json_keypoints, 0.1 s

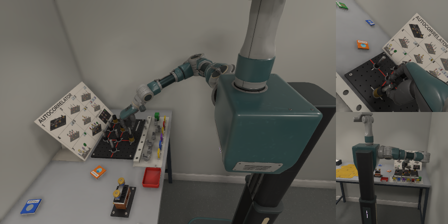R 511 -305 104, 3 3 -100, 97 26 4, 3, tips 14 36 124, 24 56 126, 6 52 125, -10 43 56, -22 42 51. Base. Camera 207 386 698, 10 -81 -57, -99 -9 -5
{"arm": {"points": [507.4, -307.7, 224.3, 500.3, -307.5, 103.9, 522.6, -301.6, 104.8], "thumb": [14.3, 36.0, 123.7], "index": [24.2, 56.1, 125.7], "middle": [5.7, 52.1, 124.8], "ring": [-10.0, 42.9, 56.1], "little": [-21.7, 41.6, 51.1]}, "base": [0.0, 0.0, 0.000]}

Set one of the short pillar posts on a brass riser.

{"arm": {"points": [507.6, -308.0, 218.6, 501.9, -307.3, 98.3, 521.2, -302.2, 99.1], "thumb": [16.3, 43.0, 121.7], "index": [22.6, 49.4, 123.1], "middle": [6.7, 52.1, 124.8], "ring": [-9.9, 42.5, 56.0], "little": [-21.1, 40.7, 51.7]}, "base": [-0.1, 0.1, 0.000]}
